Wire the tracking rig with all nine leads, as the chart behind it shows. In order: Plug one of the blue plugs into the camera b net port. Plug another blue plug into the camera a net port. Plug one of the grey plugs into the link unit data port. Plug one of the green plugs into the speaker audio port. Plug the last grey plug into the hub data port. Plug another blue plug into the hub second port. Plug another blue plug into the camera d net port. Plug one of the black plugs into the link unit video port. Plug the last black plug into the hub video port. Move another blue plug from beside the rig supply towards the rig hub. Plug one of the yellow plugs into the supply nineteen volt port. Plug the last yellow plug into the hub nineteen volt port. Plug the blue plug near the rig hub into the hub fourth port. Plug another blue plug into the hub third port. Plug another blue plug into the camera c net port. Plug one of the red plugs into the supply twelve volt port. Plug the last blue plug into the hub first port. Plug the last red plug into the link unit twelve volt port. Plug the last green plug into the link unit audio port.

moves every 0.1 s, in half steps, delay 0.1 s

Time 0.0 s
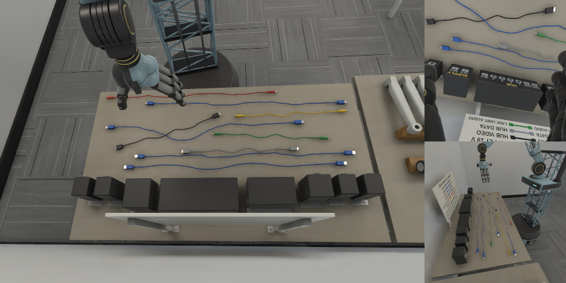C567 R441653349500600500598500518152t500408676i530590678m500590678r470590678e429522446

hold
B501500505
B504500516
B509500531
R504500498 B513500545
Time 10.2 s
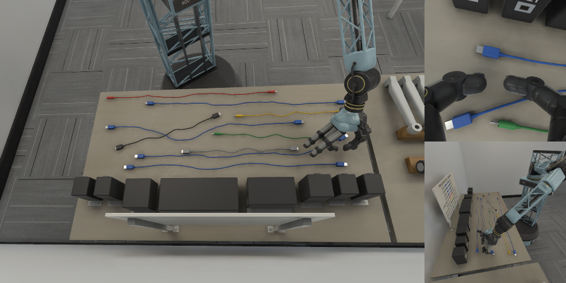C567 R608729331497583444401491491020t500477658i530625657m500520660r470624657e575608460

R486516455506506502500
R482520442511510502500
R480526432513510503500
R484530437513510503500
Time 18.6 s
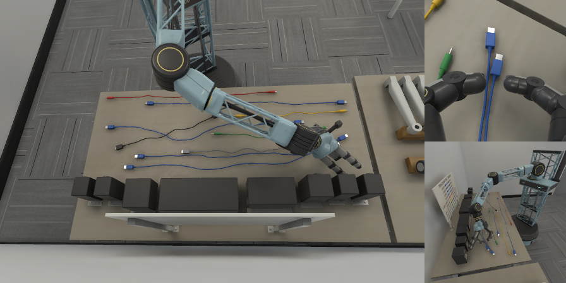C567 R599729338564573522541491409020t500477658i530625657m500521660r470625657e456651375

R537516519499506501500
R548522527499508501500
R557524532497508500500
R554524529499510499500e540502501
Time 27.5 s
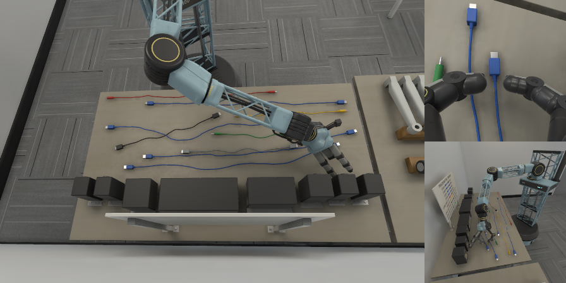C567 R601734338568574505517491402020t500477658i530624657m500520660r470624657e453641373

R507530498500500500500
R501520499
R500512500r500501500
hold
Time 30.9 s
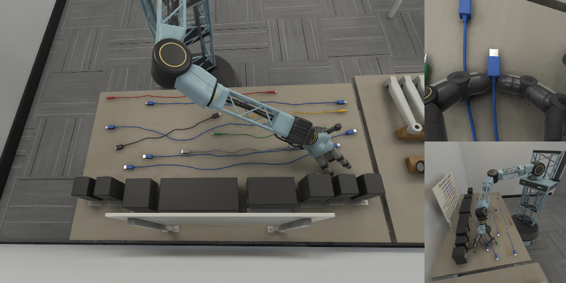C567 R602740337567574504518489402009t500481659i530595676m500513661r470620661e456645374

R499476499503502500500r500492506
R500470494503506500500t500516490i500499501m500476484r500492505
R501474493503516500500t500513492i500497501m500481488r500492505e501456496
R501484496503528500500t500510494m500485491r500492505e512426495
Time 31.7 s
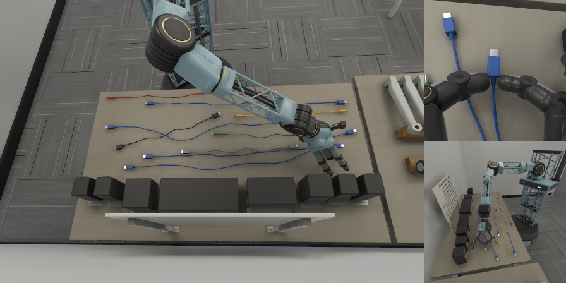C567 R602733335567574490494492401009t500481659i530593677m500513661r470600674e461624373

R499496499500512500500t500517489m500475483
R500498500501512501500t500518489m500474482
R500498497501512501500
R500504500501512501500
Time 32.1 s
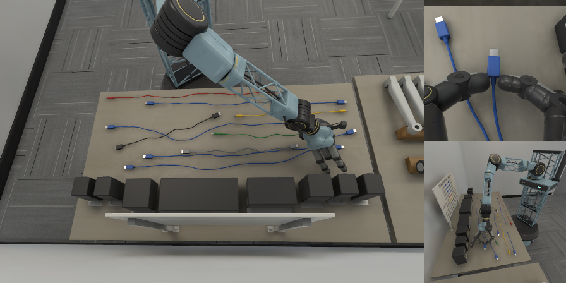C567 R602732335566574485485493401009t500481660i530594676m500513661r470595676e470611374

R500500500499512501500
R498496496499514501500e632404556
R500488492500518500500
R497494492501520501500
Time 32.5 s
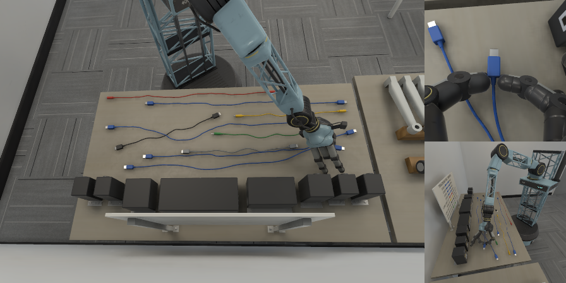C567 R602732334564573478475493403008t500482660i530594676m500513661r470595676e491593383

R500496492499520501500
R500496494499520501500
R501496496499520501500
R501498496500524503500
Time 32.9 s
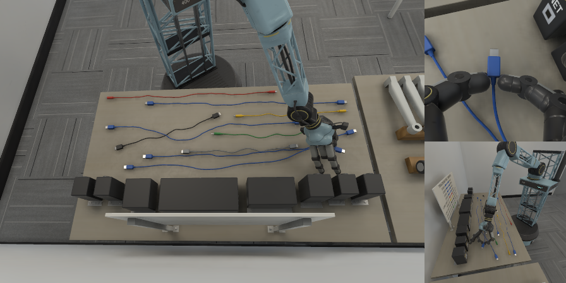C567 R602730332561573469461494408008t500482660i530594676m500513661r470595676e508584392

R502498494501532501500
R501496493500536500500
R498494490499540501500
R498494490499542501500
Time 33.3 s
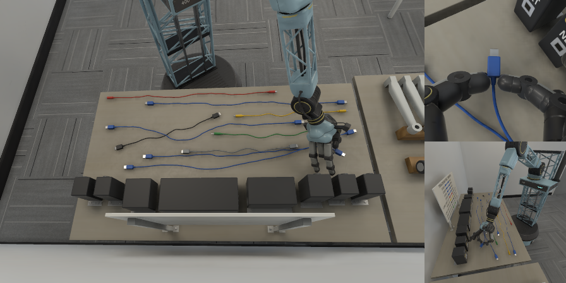C567 R602729330552574457441496420008t500482660i530594676m500513661r470595676e525580404

R501496493499544501500e609508597
R498496493499546501500
R500496492499546501500
R500498492499546501500
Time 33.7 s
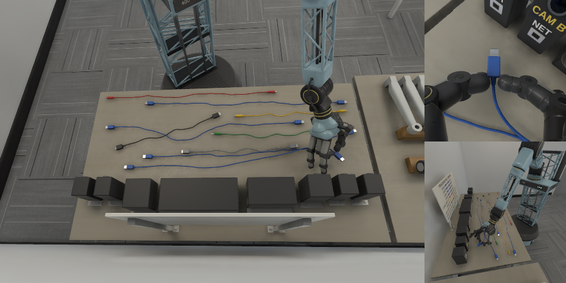C567 R601728327536574443418497443008t500482660i530594676m500513661r470595676e545580422

R500498492499544501500
R502498494499544501500
R501500493497546500500
R502504491497548500500e585610613
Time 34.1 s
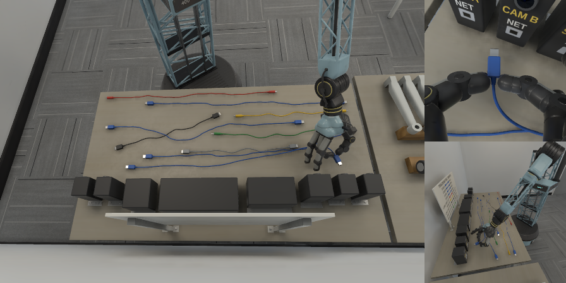C567 R600726325517574435404498473008t500482660i530594676m500513661r470595676e562589442

R503510487499542501500e562610587
R497518479499536501500
R500526482499520501500
R499528483497508503500
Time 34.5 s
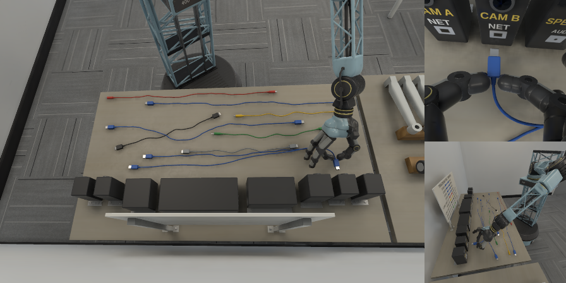C567 R601729321499574432400499500008t500482660i530594676m500513661r470595676e574608458

R498520487t500516490m500477485r500499501
Rt500512492i500497502m500482489r500497502
R496502499t500509494m500486492
Ri500499501r500499500
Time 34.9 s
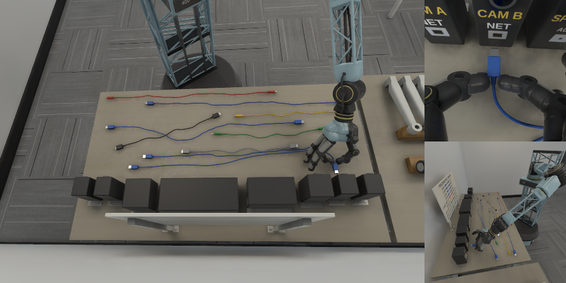C567 R601732319497573432400498502008t500481660i530593677m500513662r470593677e576616458

hold
Ri500502499r500502499
R498500496
R498498490
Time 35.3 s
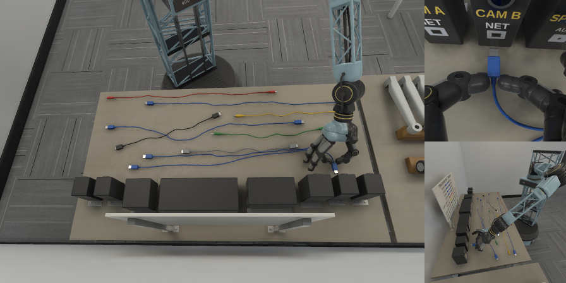C567 R600732319497573432400498502009t500481660i530593677m500513662r470593677e576616458

R496498483501502499500
R496496480
R496498483
R498500490501500501500
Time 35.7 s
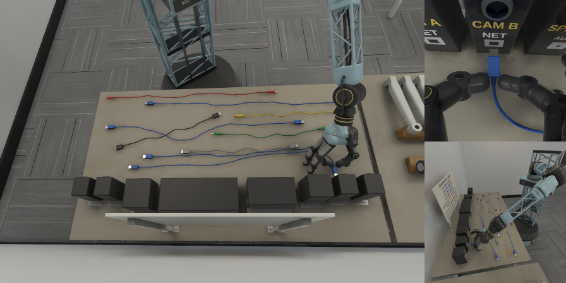C567 R600731315497573432400498503009t500481660i530594677m500513662r470594676e575617455

R500500497
hold
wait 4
R501498501
hold
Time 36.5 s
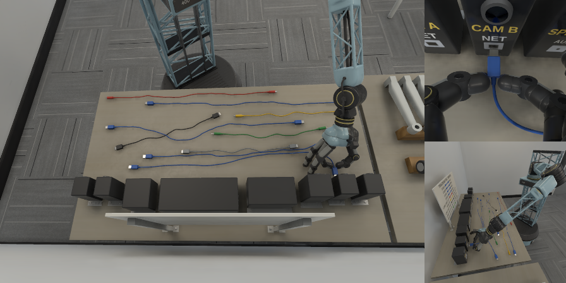C567 R600731315497574432400498503009t500481660i530594677m500513662r470594676e574617454

hold
hold
R499500499
R500502497499502501500
R498502496
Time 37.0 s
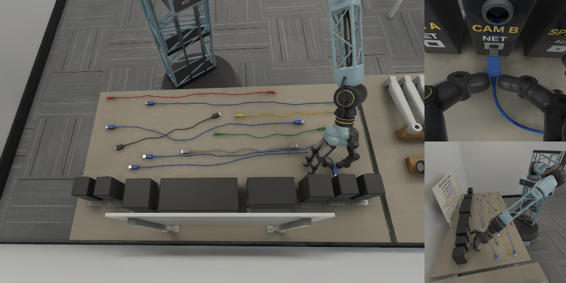C567 R600731315496574432400498503009t500481660i530594677m500513662r470594676e574617454

R500500494
R498498493499502499500
R498500493
R501500493500500500500
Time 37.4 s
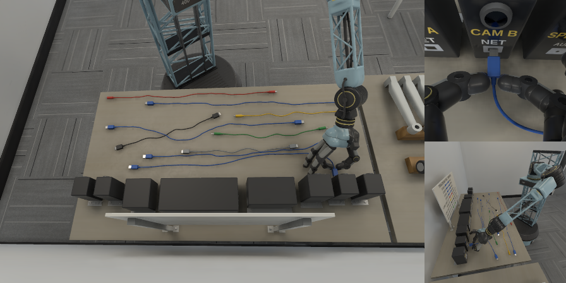C567 R600732313495573432400498504009t500481659i530594677m500513662r470594676e574619454

R501498490
R499498489500498500500t500510494m500484491
R499500489t500512493m500482489
R498500487500502500500t500513492m500480487
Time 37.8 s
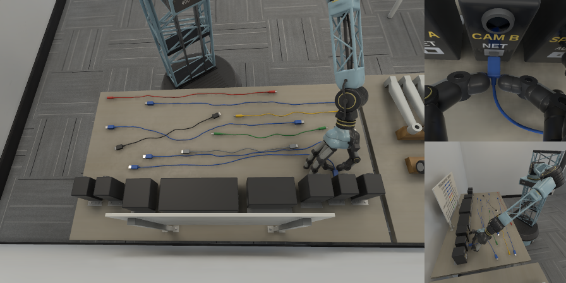C567 R600732312496573432400497503009t500481659i530594677m500513662r470594676e574620453

R498500487500506500500t500514491m500477485
R499500486500506500500t500516490m500475483
R498502485500506500500t500517489m500473481
R496500483500508500500
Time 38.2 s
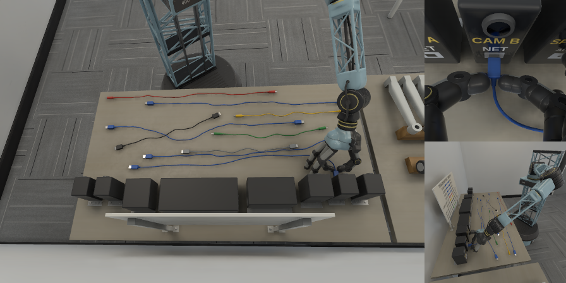C567 R600731311494573432400497507009t500482659i530594677m500514662r470594676e574622453

R495502482500508500500m500473482
R495502482500508500500
R493502483
R492502491
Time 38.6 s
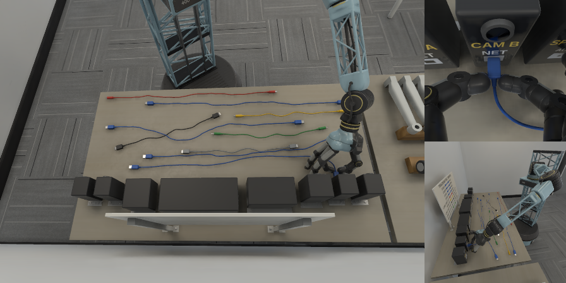C567 R601732310490573433401497512009t500482659i530594677m500514662r470594676e574625452

R493500499499498499500
R494500500
hold
R494500498501500501500
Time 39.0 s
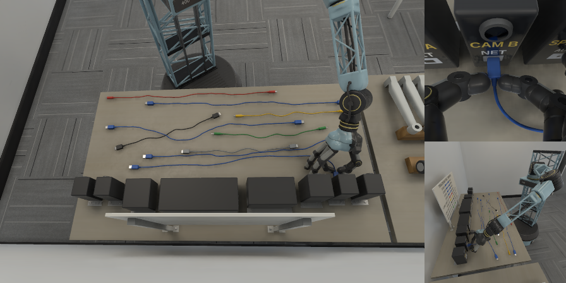C567 R600732310491573432401498510009t500482659i530594677m500514662r470594676e574625453

R496500499
hold
Rt500513492m500479486
Rt500505498m500492496
Rt500499500m500500501
Rm500501500
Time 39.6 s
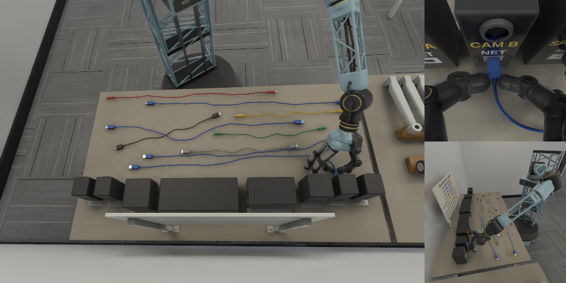C567 R600731310491573432401497510009t500482659i530594677m500514662r470594676e574624453

Rt500499500
Rt500498500m500502500
Rt500496500m500504500
Rt500493500i500510495m500508499r500510495
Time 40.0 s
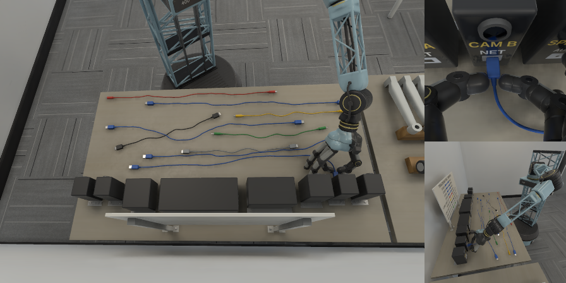C567 R600732310491573432401497510011t500480659i530594677m500514662r470594676e574624453

Rt500494499i500519490m500506498r500519490
Rt500498499i500523486r500523486
Rt500501499m500501499
Rt500503500i500512491r500511491
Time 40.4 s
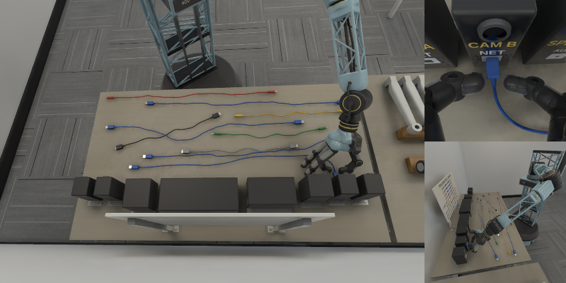C567 R600732310491573433401497510023t500475658i530611668m500521661r470611668e574624453

R500498503t500502500i500508493r500508493
R498490517
R499478531500498500500i500502498m500499500
R501468541500484500500i500503497e506436532
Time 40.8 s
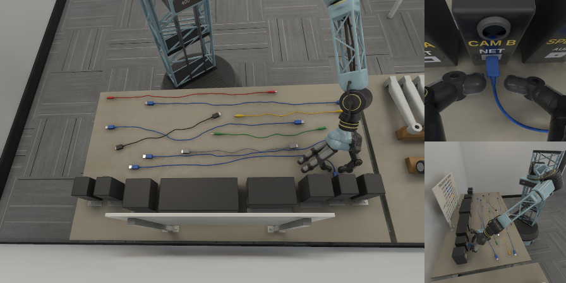C567 R600731311491573433401497510021t500477658i530621661m500521660r470623658e575623454

R500466543500470500500i500503497r500501499e494402516
R501474541501462501500i500505496e476386484
R503486535500458503500
R507496531501458501500i500505496
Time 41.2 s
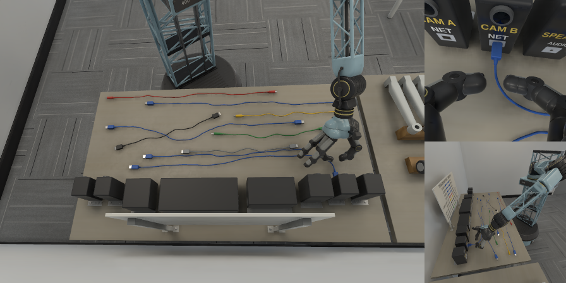C567 R600724320504573432400497491020t500477658i530619662m500520660r470624657e573604457

R513500533501456501500i500504496
R518500534503456500500i500502498
R519504533503454500500
R516504530503452500500
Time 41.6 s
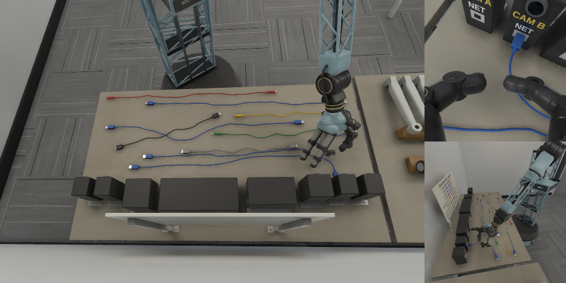C567 R603724328524573436409494459020t500477658i530624657m500520660r470625657e560584441

R515506532503452500500
R514504529501454499500
R514506526503454497500
R513506522504454498500e398500404
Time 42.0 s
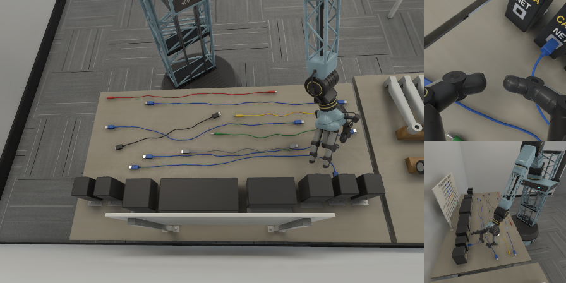C567 R607725335543573447428492431020t500477658i530625657m500520660r470625657e542576422

R510506519503456500500e400510411
R511508518503458500500e397520411
R508506512503462500500e396528415
R506506508501466499500
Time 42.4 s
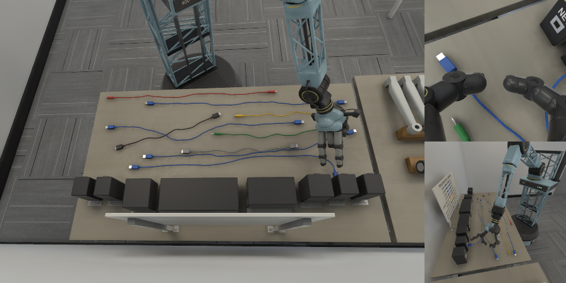C567 R611726341557574464454492411020t500477658i530625657m500520660r470625657e524577405

R508506509501468499500
R508506509503468500500
R506506508503470500500
R506506505501472499500
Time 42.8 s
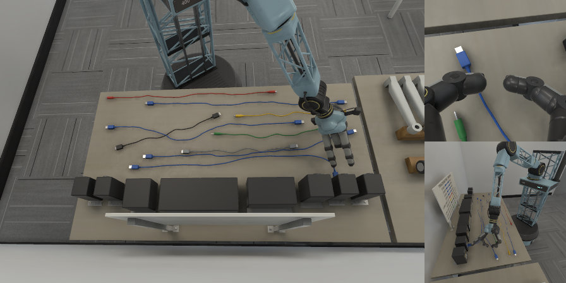C567 R613727344564574479478491403020t500477658i530625657m500520660r470625657e505585390

R507506507501474499500
R507506507501472499500e384624447
R508506512501470499500e408628461
R509508516501468499500e438612477
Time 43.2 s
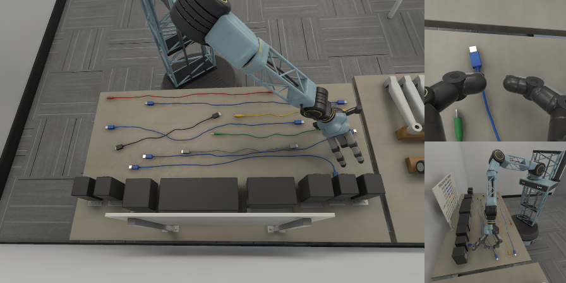C567 R616728347567574492498490400020t500477658i530625657m500520660r470625657e482606377

R509508514501474499500
R508506512501482499500
R503504508
hold
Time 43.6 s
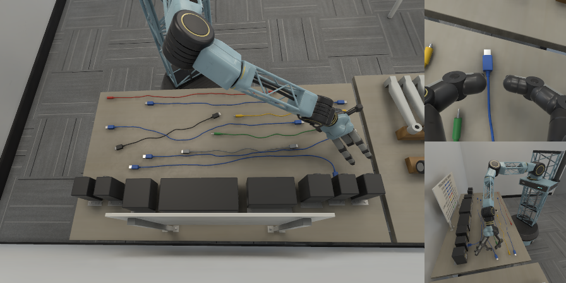C567 R618729350567574505518491402020t500477658i530625657m500520660r470625657e473624374

hold
R501502501
hold
R506508502
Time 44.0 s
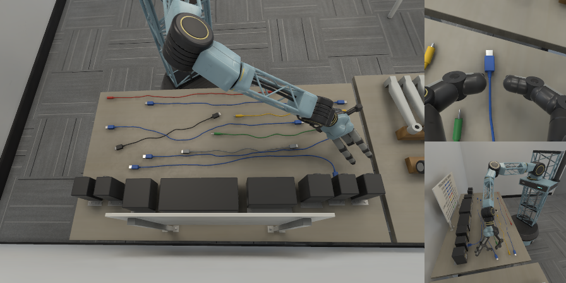C567 R618729351567574506518491402020t500477658i530625657m500520660r470625657e473625374

R510516504
R516528506
R519536506500502500500
R516540503
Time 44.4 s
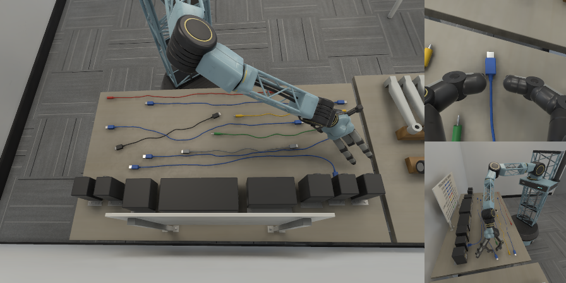C567 R620733352567574506518491402020t500477658i530625657m500520660r470625657e475627374

R509536502
R503526500
R500516500
Rr500499502
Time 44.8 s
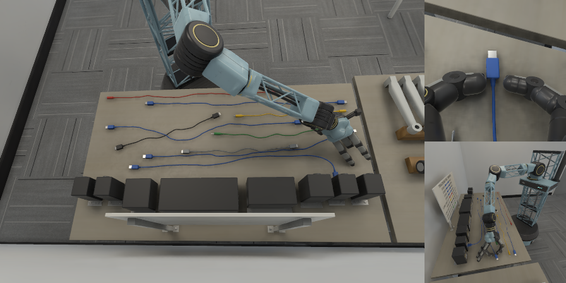C567 R623740352567574505517491402020t500477658i530625657m500520660r470625656e479632375

hold
Rt500503501m500496500r500498502
Rt500504501m500495500
Rm500495500r500499501
